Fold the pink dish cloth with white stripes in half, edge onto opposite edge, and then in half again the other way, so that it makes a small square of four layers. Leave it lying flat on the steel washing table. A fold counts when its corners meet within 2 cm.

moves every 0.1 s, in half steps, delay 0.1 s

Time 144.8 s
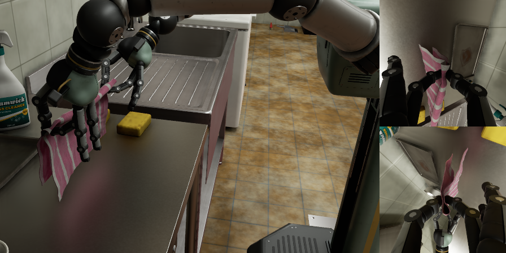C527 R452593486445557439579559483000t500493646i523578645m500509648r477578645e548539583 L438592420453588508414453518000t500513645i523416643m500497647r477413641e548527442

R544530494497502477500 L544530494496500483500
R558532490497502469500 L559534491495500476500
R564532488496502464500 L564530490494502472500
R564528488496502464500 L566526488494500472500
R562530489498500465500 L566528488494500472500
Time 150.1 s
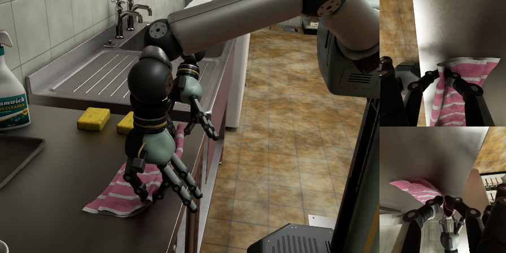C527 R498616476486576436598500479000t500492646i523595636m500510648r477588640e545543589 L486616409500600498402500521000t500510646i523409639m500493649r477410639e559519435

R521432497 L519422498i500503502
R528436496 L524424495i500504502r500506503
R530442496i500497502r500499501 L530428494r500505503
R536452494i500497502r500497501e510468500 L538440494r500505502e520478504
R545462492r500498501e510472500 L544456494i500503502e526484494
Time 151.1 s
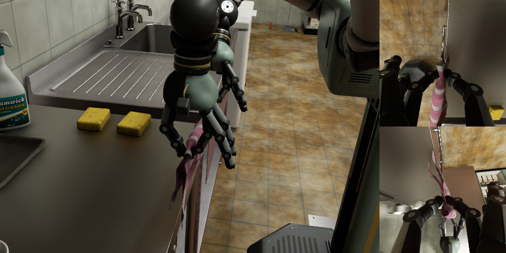C527 R516595472486576436598501479000t500492646i523586642m500510648r477584643e549530591 L504591405499600499402500522000t500510646i523419644m500493649r477422645e577507432

Re500502498 L503498503498500498500i500503501
Rr500497501
Rr500498501
Rr500498501
hold
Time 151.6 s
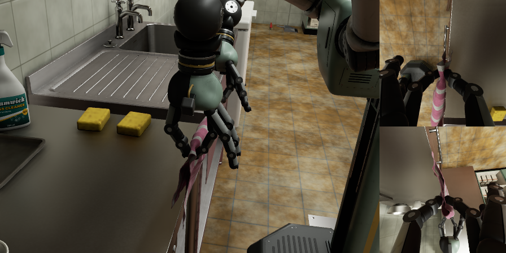C527 R517595472486576436598500479000t500492646i523586642m500510648r477579645e549529591 L505591405501600498402501522000t500510646i523422645m500493649r477423645e577506432

hold
Rr500499500
hold
hold
hold
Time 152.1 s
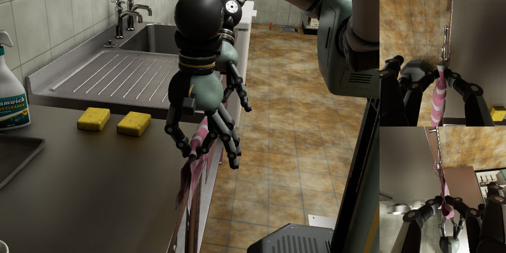C527 R518595472486576436598500479000t500492646i523586642m500510648r477577645e549529591 L505591405501600498402501522000t500510646i523422645m500493649r477423645e577506432

hold
hold
hold
hold
hold
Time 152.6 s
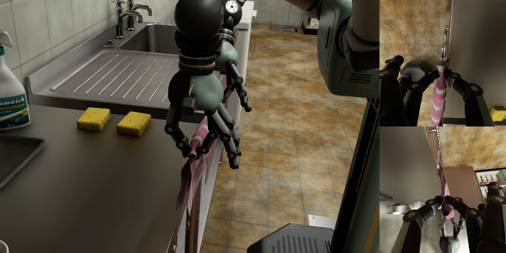C527 R518595472486576436598500479000t500492646i523586642m500510648r477577645e549529591 L505591405501600498402501522000t500510646i523422645m500493649r477423645e577506432

hold
hold
hold
hold
hold
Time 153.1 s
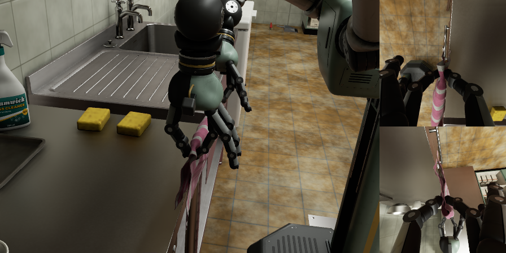C527 R518595472486576436598500479000t500492646i523586642m500510648r477577645e549529591 L505591405501600498402501522000t500510646i523422645m500493649r477423645e577506432

hold
hold
hold
hold
hold
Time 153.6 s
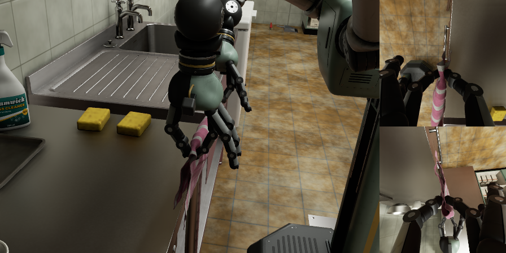C527 R518595472486576436598500479000t500492646i523586642m500510648r477577645e549529591 L505591405501600498402501522000t500510646i523422645m500493649r477423645e577506432

hold
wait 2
R506516499 L508516502
R510536500 L514538501
R508552500 L511554498
R498556502 L502556500500500502500
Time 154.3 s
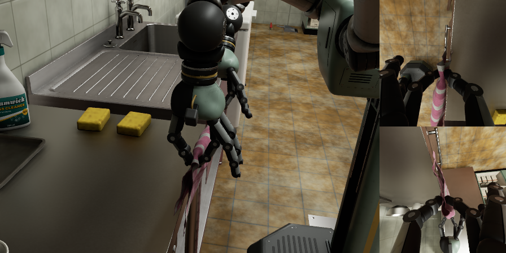C527 R519600471486576436598500479000t500492646i523586642m500510648r477577645e548532591 L507597405501600498402501522000t500510646i523422645m500493649r477423645e579508430

R482548506 L484544507
R467528511 L469526511
R453514516 L451516516
R445510516 L441514517
R443510516 L436520518
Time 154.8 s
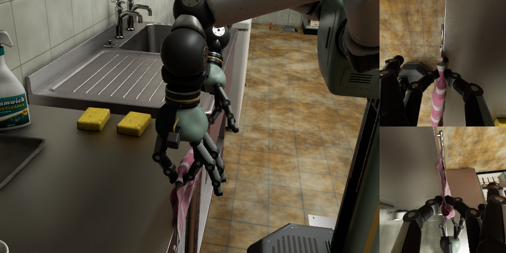C527 R508610474486576436598500479000t500492646i523586642m500510648r477577645e546540591 L496608407500600498402501521000t500510646i523422645m500493649r477423645e568514431

R444514514e501512488 L439526517
R448518513 L443532516502500500500
R450520513 L446534514
R452524514 L447538515
R449526515 L447538517
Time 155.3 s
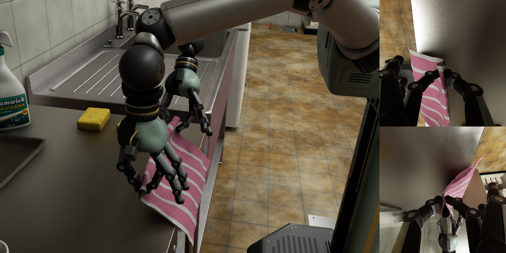C527 R493616477486576436598500479000t500492646i523586642m500510648r477577645e545545587 L480617411501600498402501521000t500510646i523422645m500493649r477423645e552524440

R451528516 L449540515
R456524513 L454538514
R465518511 L465528511
R478512507 L480516508
R490504506 L493506505
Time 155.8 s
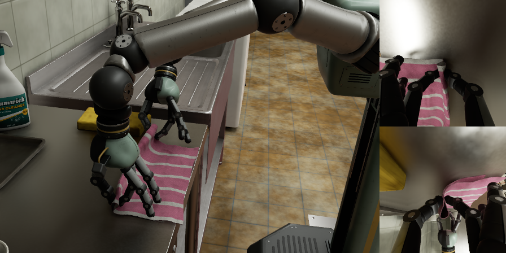C527 R481622479486576436598500479000t500492646i523586642m500510648r477577645e545552581 L468626414501600498402501521000t500510646i523422645m500493649r477423645e541535447

hold
hold
hold
hold
R503500503
R503500503
